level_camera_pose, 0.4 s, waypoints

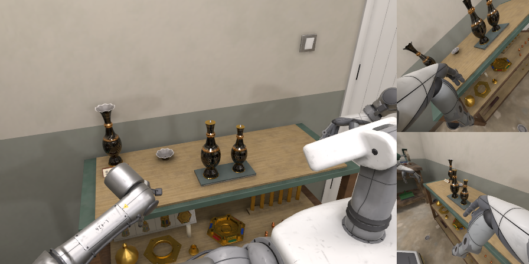R 467 566 894, -35 87 -36, -72 0 69, 53, tips 11 3 134, 16 99 136, 7 47 80, -11 44 71. L -190 676 715, 0 100 0, 2 0 -100, 85, tips 10 0 134, 26 -102 135, 7 -102 135, -11 -43 71. Base. Camera 1593, -1 48 88, 100 3 0
R617642474465587464428500569053t500500500i500500500m500500500r500500500 L453669429500600500502500400085t500500500i500500500m500500500r500500500 B500500500

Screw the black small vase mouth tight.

R617642474466587464428500569053 L452669429500600500502500400086t500501500 B462502500
